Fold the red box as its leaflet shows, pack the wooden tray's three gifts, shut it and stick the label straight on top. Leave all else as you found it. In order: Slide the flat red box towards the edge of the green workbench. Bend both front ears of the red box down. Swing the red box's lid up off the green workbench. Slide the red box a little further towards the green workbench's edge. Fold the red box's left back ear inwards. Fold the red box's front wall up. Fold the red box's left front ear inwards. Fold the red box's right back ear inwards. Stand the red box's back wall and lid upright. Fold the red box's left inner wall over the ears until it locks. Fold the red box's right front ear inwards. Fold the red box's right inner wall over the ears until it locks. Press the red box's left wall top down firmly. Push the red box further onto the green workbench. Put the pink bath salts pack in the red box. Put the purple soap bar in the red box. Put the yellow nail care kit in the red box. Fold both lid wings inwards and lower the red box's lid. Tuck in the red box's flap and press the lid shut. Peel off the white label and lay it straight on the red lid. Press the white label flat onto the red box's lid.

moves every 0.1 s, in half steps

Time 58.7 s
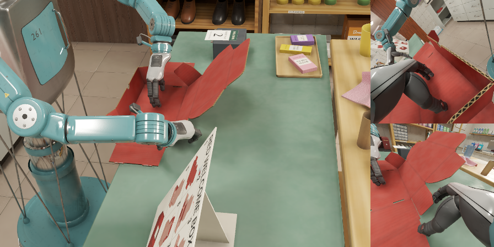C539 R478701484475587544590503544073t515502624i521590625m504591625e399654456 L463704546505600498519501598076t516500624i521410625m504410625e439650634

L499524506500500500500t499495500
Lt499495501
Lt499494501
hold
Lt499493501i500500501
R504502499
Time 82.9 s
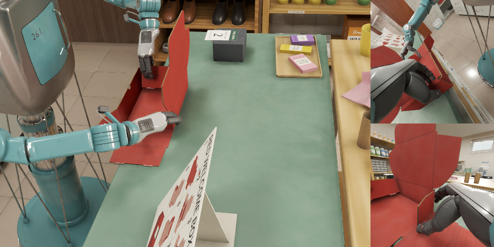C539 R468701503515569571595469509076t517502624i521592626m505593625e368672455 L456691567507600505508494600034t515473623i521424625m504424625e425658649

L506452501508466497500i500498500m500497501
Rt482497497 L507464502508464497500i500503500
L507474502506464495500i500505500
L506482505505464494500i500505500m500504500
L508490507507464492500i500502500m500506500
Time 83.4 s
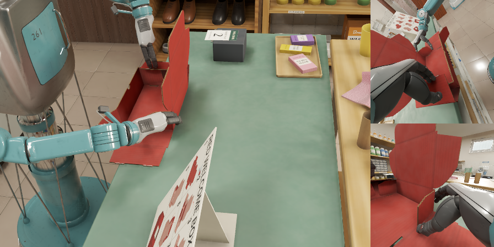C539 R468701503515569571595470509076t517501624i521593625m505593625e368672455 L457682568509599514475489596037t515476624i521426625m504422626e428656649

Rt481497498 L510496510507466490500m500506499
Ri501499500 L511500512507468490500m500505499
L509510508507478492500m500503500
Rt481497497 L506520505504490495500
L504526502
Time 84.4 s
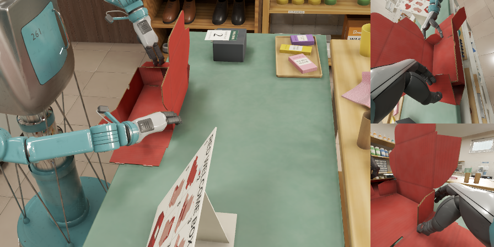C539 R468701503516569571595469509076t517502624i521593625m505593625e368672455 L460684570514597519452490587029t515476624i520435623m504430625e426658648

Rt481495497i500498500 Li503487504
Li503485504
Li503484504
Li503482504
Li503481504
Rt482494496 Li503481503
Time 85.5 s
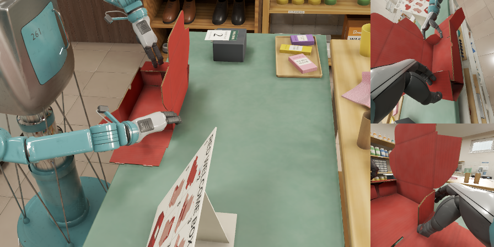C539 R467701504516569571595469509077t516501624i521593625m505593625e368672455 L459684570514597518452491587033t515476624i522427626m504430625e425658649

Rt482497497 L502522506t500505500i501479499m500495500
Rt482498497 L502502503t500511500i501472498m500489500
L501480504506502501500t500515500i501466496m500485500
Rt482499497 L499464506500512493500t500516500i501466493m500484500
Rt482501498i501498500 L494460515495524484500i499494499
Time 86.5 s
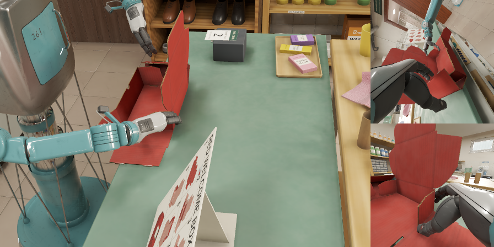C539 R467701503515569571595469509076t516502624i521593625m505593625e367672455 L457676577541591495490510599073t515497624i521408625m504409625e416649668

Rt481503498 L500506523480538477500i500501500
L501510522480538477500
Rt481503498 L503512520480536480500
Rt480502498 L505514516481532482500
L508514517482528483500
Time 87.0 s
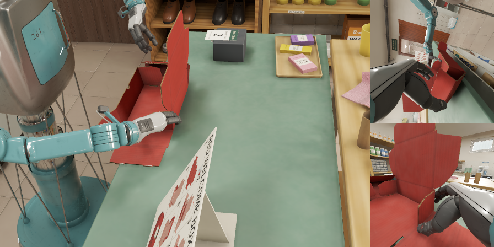C539 R467701503515569571595470509075t516502624i521593625m505593625e367672455 L457678582551578465524525594073t515497624i521409625m504409625e406636681

Ri500497500 L508516514484524485500
L508516511485522486500e480524500
L506512508490518490500e482532496
Rt479502497 Le490518497
L504502499499502498500
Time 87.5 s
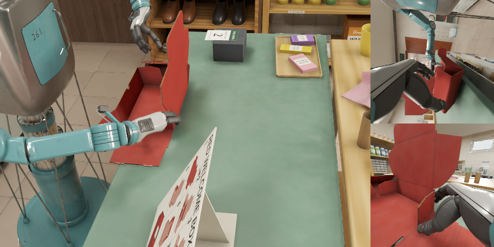C539 R467701504515569571595470509075t516502624i521593625m505593625e368672455 L459680584552570451539531587073t515497624i521409625m504409625e402639681

hold
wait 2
Rt479501497
L502500499
L503500498
Rt478501497
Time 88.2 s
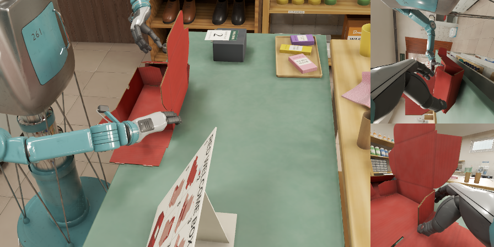C539 R467701504515569571595470509075t516502624i521593625m505593625e368672455 L459680584552570451539531587073t515497624i521409625m504409625e402639681

hold
hold
L500512490502500499500
Ri501498500 L497524480
L499528466498502504500
L503528455494506512500
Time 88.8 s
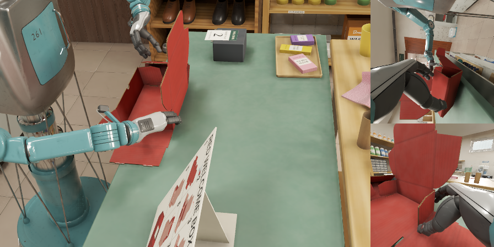C539 R467701504515569571595470509075t516502624i521593625m505593625e368672455 L458683580551570451540532586073t515497624i521409625m504409625e403643679

Rt479500497 L506522455488510521500
L508516461486514531500
L507514470487514535500
Rt480500497i500498501 L508514477489510536500e527526462
Rt480499498 L506516481491506537500e524518469
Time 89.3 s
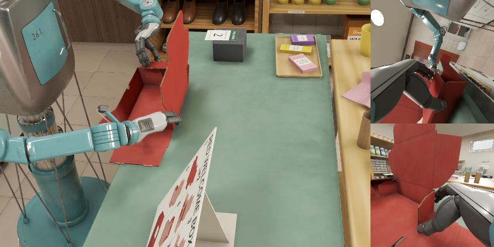C539 R468701504515569571595470509076t516502624i521593625m505593625e368672455 L458688570526574439537551578073t515497624i521409625m504409625e409655668

L502516483493504538500
L501518484495504539500
L499518486495502539500
Rt493501499m500498500 L496516491494500532500
Rt498508500i500495500m500496500 L494510495497500522500
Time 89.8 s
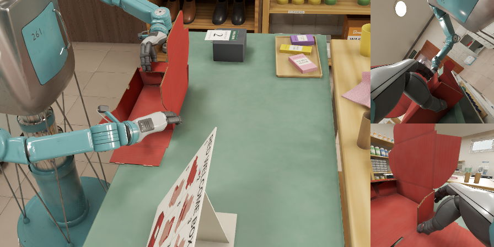C539 R468701503515569571595470509075t517502625i521592626m505593625e368672455 L457692566499574433519566573073t515497624i521409625m504409625e413659661

Rt499515500i499490500m500494500 L498506497500500513500
Rt497512500i499492500
Ri500492500m500496500 Li500501500
Ri500492500m500495500 Li500502500
Rt494500499i500493500 L500502500
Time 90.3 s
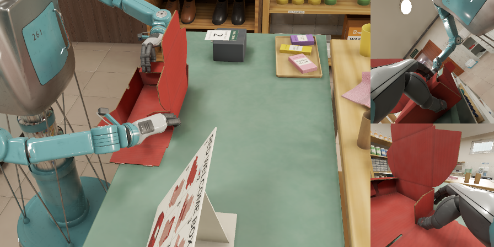C539 R468702503516569570594468510058t522514625i520589625m505585625e367673456 L456692566495574433516567573073t515497624i521409625m504409625e413660660

Rt494498499i500495500m500498500
Rt494497500 Li501502501
Rt494496500i501496500m500501500 L498504501
hold
Rt494496500i501497500 L498502501
Rt494495500 Li500503500
hold
Li500503500
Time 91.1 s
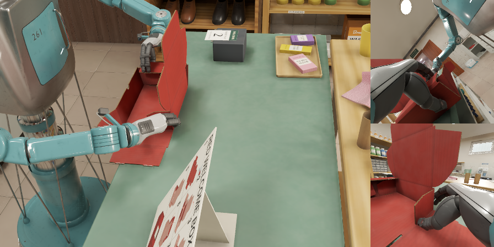C539 R468702503517569570594468509059t522513624i521589625m505584625e367673456 L456692566495574433516567573073t515497624i521408625m504409625e413660661

L500492497507500500500t500493500i500499500m500505500
L500474493518500497500
L500470487529498495500t500499500m500505500
Rm500501500 L500486483536498495500t500492500i500505500m500502499
L500502483541498494500t500490500i500506500
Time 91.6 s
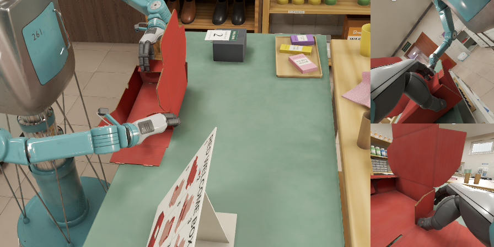C539 R468702503517569570594468509059t522512624i521589625m505584625e367673456 L455689564498586448517551584070t515495624i521409626m504412625e418653663

L499510486542498493500t500489500i500506500m500502500
L499512488542496493500t500490500i500506500m500504500
L500514490542496493500m500506500
L501518494540496493500t501490500i500507501m500507500e539476473
L503522498536496495500t501489500i500507501m500507500
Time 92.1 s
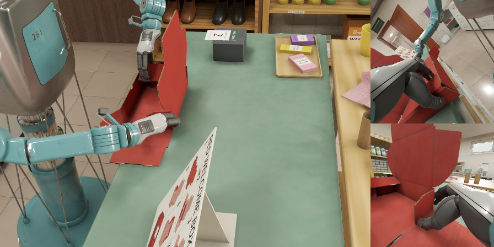C539 R468702504517569570594468509059t522513624i521589625m505585625e367673456 L455692562505598483516516597064t515490624i521411625m505413625e429645658

L501528502532498496500t501488499i499508500
L502540506530498497500
L503548510529498498500
L505554516527496499500
L504560519526496501500t500485499i500509500
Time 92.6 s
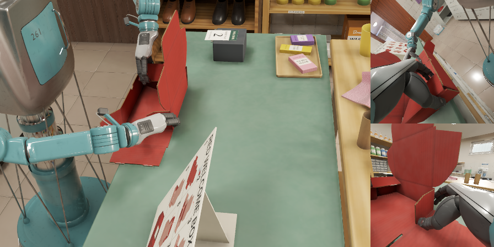C539 R467702504517569570594467509059t521514624i521590625m505585625e367673456 L455693561510599498516501599064t516492624i521412625m505414619e434643653

L505564524525496504500
L505566526524498505500t500483498i500509500
R506504501500500500500 L506502501498500501500t500482498i500510500
Lt500481498
Lt500480498i499512500m499506504
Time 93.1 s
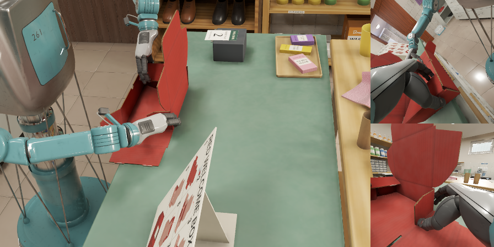C539 R468702504517569570594468509060t521511624i521588625m505585625e367673456 L456692561511599494516504599063t515492624i521412625m505415623e433644654

Ri500498500 Lt501478498i499513500
L502510499t501477498
L502508499504498505500t501488499i500506500m500502501
L502508499497498510500t500499500i500499500m500499500
L500506497488500511500t501500500i500498500
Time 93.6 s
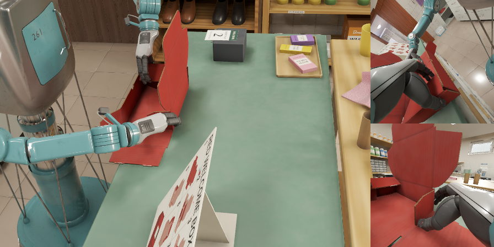C539 R468702504517569570594467509060t521511624i521588625m505585625e367673456 L456692561509599493516506599065t515494624i521413626m505416622e432644654

R498510501 L499502498481500512500t501500500i500498500m500497501
R498512501 L498498501476502511500t500499500i500497500m500496501
R498514501 L498494504473502508500t500501500i500497500m500496500
R498516501 L498492504471502505500i500497500
R498518501 L499492506471500505500t501501500
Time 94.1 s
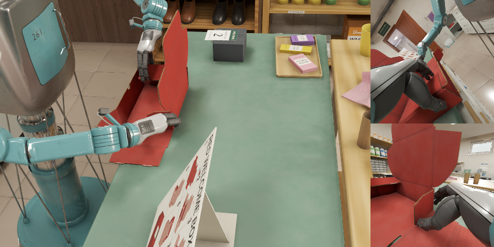C539 R468702503517569571594467509060t522511624i521588625m505585625e367673456 L455691561501596471516528594073t515498624i521408626m505411623e427647659

L502494506471500505500
R498518504 L503496508471502505500t501499500
R498520504 L502496509472502503500i500501499
L502496509475500504500t501497501i500502500
L502498506481500504500i500502500
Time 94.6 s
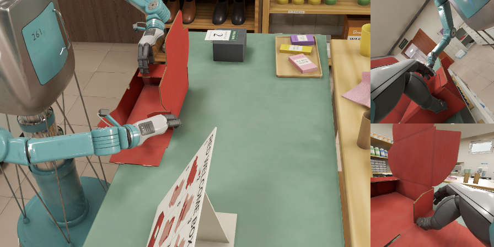C539 R468703503517569571594468509060t524512624i521588625m505585625e367673456 L455689562498585448516552584074t515499624i521408625m505411623e419653662

hold
L502500499t501497500
L502502499500500500500
L502502499t501497500
hold
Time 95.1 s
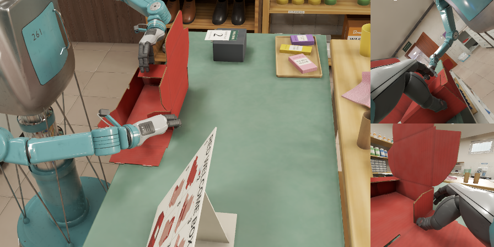C539 R468703503517569571594468509060t524512624i521588625m505585625e368673456 L455688562497583444515555582073t515497624i521409625m505411623e418654662

Lt500499500i500503500m499503503
L500502497507500500500i500505500m499506503
L500502497516500498500i500505500e518476504
L500502497525498496500t500499500i500505500m500505500
L502504496529498495500i500505500m500505500
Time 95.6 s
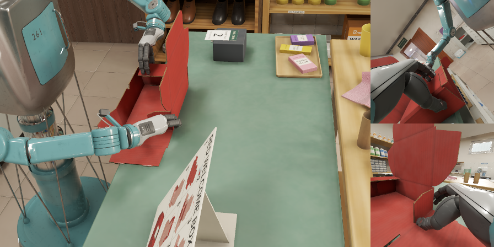C539 R468703503517569571594468509060t524512624i521588625m505585625e368673456 L455689562498589454516546587067t515498624i521415625m504417626e421650662

L501506494534498495500i500505500m500505500
L501508494536498495500i500505500m500505500
L502512496538498494500i500505500m500505500
L502518499539498495500i500505500m500505500
L503522500536498495500i500505500m500506500
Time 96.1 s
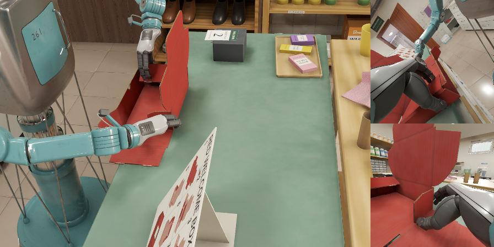C539 R468703503517569571594468509059t524512624i521588625m505585625e368673457 L455692562503599484516515598060t515497624i521423625m504421626e430644657

L503524500534498495500i500505500m500500499
L502526503528498497500t500491500i500504499m500503499
L502524503523498498500
L504522505518498497500t500492500i500503499m500503499
L504520505513500498500t500494500i500505500m500504500
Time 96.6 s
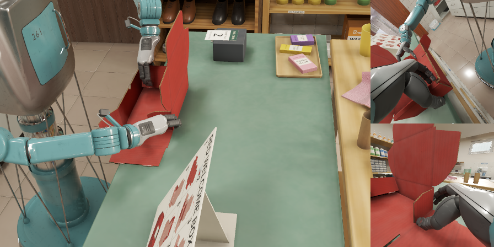C539 R468703503517569571594468509059t525512624i521588625m505585625e368673456 L456698564507599508514491599047t515489624i521428624m504425625e435643650

L502518506510500500500t500495500m500504500
L501516504507500500500t500495500i500505500m500504500
L501512504t500495500i500505500m500505500
L500510507t500496500i500505500m500505500
L502508509498500501500t500496500i500505500m500504500
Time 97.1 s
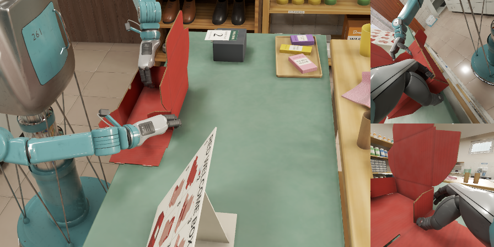C539 R468703503517569571594468509060t525512624i521588625m505585625e368673456 L456701565508599513514486598033t515481624i521434625m504433625e436644649

L503506508496500501500t500495499i500505499m500504499
L503504508493500500500t500494499i500506499m500505500e495494514
L503502508491500502500t500494499i500506499m500505500
L503500508491500502500t500494499i500506499m500504500
L500502507491500502500t500493499i500507499m500504499
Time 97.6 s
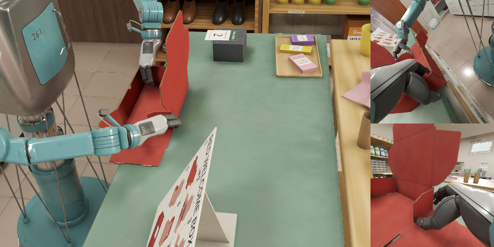C539 R468703503517569571594468509060t525512624i521588625m505585625e368673456 L456702567507600507514492599019t516473623i521440624m504439625e434643653

L502500506491500502500t500493499i500508499m500505499
L503500508491502502500t500493499i499508498m500505499
L503500510491502502500t500493499i499509498m500506499
L503500510491500502500t501493499i499510497m501506499
L500500507493500500500t501493498i500511496m501507498
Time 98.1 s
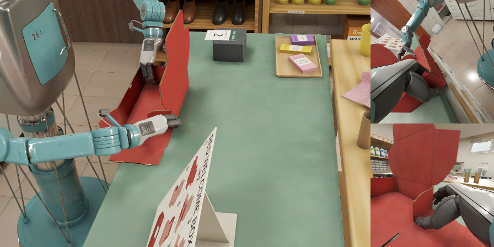C539 R468703504517568571594468508059t527512624i521588625m505585625e367674457 L456702568505600499515500599006t516464622i521444625m504442625e431644656

L502500506496500501500t501492498i500513496m501509498
L501502504t501491497i499514495m500509497
Lt501490497
L501502504500500500500t501489496i498514494
Lt501487495
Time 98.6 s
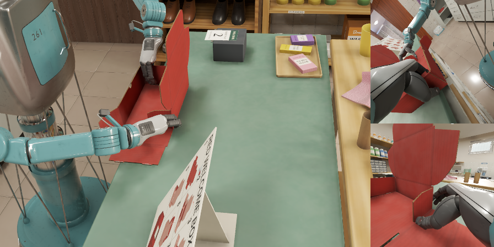C539 R468703504517568571594468508059t527512624i521588625m505585625e367674457 L456702568505600496515503599005t516464622i521445625m504444626e430644657

Li499515494m501509496
L502502503506500501500t502486494m501509495
L504506502513500498500t502485494i500516493m500510495
L503508500520500497500t502484494i500517492m500510495
L503510500523500498500
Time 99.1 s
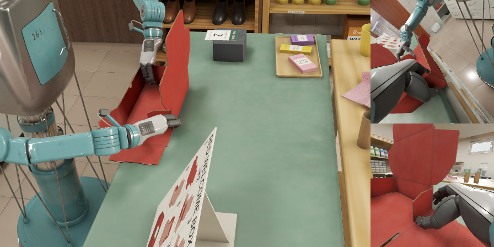C539 R468703504517568571594468508059t527513624i521588625m505585625e367674457 L457702568507600503515496599004t516464622i523446625m504445625e432643655

L501514502523500498500t502481492
L500518503522500496500t501479492i495516493
L499518506519500498500t501477490i494516492
hold
L500516510506500501500t502474489i492516492
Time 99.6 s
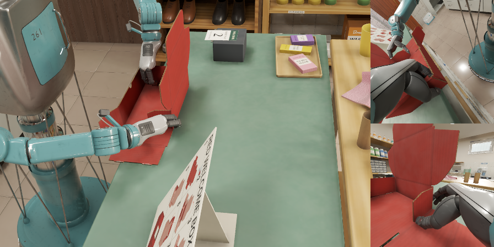C539 R468703504517568571594468508058t527513624i521588625m505585625e367674457 L457703567509598517515482597004t517466623i527448624m504447624e436643649

hold
Lt503473488i495518491m501509496
Lt503480492i500515493m501507497
Lt501493498i500505498m500503499
Lt500501500i498499500m499500500
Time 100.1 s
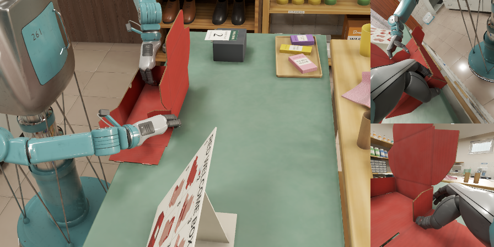C539 R468703504517568571594468508058t527513624i521588625m505585625e367674457 L457703567509598517515482597005t517466623i524447625m505446624e436643649

Lt499501500i498499500m499499500
Lt500502500i500499500m500498500
Lt500502500i500498500m500498500
Lt500506500i500492500m500493500
Lt500510501i500484500m500487500
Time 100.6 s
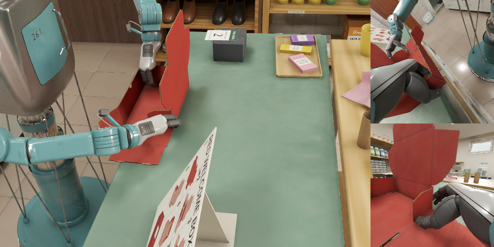C539 R468703504517568571594468508058t527513624i521588625m505585625e367674457 L457703568509598518515481597013t516470623i521443624m504441625e436643649

Lt499508501i500482500m500488500
R500514500497498500500 Lt499503501i499481501m500491501
Li499483502m500493502
L500508497i499485503m501493502
L500508497i500485503
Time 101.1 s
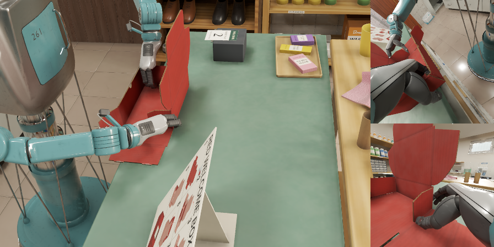C539 R468703504517568571594468508058t527513624i521588625m505585625e367674457 L457703569509598518515481597030t515476624i520432623m504431624e436643650

L500504497
L500502497i500486503m500496502
L500500497
L500498497m499500501
Li501493501m499502500
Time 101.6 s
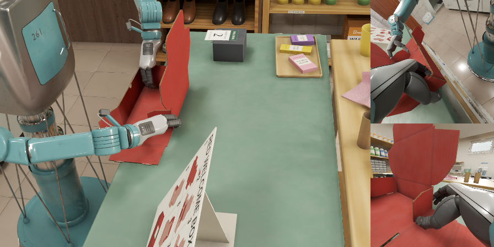C539 R468703504517568571594468508059t527513624i521588625m505585625e367674457 L457702568509598518515481597037t515476624i520423626m504425627e436642650

Li501497500m499503499
L500502500i501500501m500504499
Li501502501m500504499
Li501503500m500505499
L501502502498500501500t500497500i500507499m500502499
L502502503494500505500i500512498
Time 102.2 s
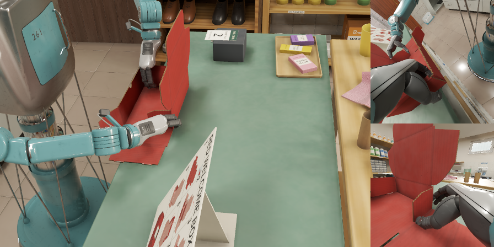C539 R468703504517568571594468508059t527513624i521588625m505585625e367674457 L457702568508598518515481597034t515476624i522425626m504428626e436642650

L505498504489500508500t500497500
L505496504487500512500t500497500i500502499
L504498502487500512500
L504498502487500512500t500497500
L504498502488500514500t500497500i499500500
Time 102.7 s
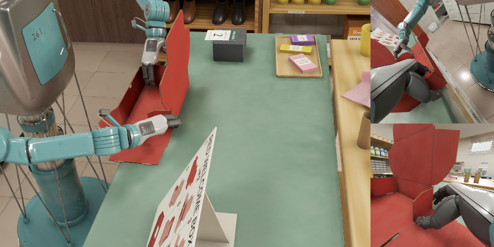C539 R468703504517568571594468508059t527513624i521588625m505585625e367674457 L457701569499600506516494598027t515471624i521430625m504428625e434643652

L505500504489498516500t500497500
L504502502492498516500t500497500
L504502502493498518500
L506500501495498516500t500498500
L506502501495498516500t500497500i501500500
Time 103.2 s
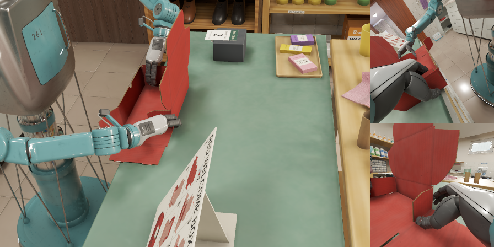C539 R468703504517568571594468508059t527512624i521588625m505585625e367674457 L457701569484599499515504599024t515467624i521429625m504428625e433645652

L504502499496498518500
L504502499498498517500t500498500
L503502500500498513500t500498500
L500502500499500506500t500498500
Lt500498500
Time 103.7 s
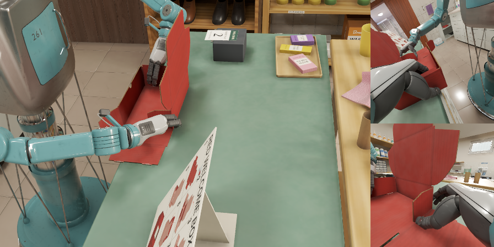C539 R468703504517568571594468508059t527512624i521588625m505585625e367674457 L457701569472596496513508599021t516464624i522429625m504428625e434646649

Lt499498500
Lt499498500
Lt500497500
L502502499503500500500t501496498i499505499m500503499
L502504499504500499500t502482492i499514496m501508497
L502506499506502501500t504470484i499522493m501512496
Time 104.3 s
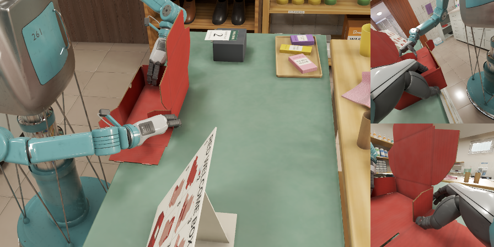C539 R468703504517568571594468508059t527512624i521588625m505585625e367674457 L457702569472596498513506599012t516459623i521434624m504431624e434646649

L502504496504502499500t504469483i499520493m500511497
L502504493506502498500
L502504493506502498500
R498514501 L501506494504502499500
L501508494504502499500
